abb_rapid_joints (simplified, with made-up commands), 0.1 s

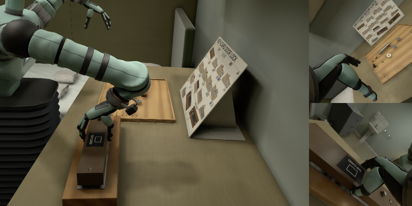R joints 105 88 -113 76 -112 136 -43, 417 -514 896, -2 -1 -100, -99 11 2, 51, tips 8 7 104, 20 70 105, 7 71 104. L joints 138 78 -82 139 126 -101 123, 384 130 1084, 0 0 -100, -100 0 0, 81, tips 13 10 103, 18 -89 104, 3 -90 105. Torso joints 168. Base. Camera 474 -1218 1327, 13 90 -41, 99 -12 5
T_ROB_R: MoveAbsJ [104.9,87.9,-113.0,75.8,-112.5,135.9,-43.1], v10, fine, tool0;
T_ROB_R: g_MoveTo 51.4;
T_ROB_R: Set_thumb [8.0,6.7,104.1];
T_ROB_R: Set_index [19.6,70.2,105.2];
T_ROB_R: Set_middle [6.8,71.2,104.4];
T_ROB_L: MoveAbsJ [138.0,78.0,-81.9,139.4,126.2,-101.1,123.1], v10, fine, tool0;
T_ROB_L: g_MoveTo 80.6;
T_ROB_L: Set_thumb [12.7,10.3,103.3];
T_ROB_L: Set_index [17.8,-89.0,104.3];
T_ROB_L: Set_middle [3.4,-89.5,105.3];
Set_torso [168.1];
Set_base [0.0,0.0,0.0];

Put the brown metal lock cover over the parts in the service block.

T_ROB_R: MoveAbsJ [103.7,87.9,-112.4,76.1,-111.8,134.5,-42.0], v50, fine, tool0;
T_ROB_R: g_MoveTo 36.5;
T_ROB_R: Set_thumb [13.6,47.8,92.6];
T_ROB_R: Set_index [18.5,51.1,101.8];
T_ROB_R: Set_middle [5.3,50.2,99.1];
T_ROB_L: MoveAbsJ [138.0,78.1,-81.9,139.5,126.2,-101.1,123.1], v10, fine, tool0;
Set_base [0.0,0.1,0.0];
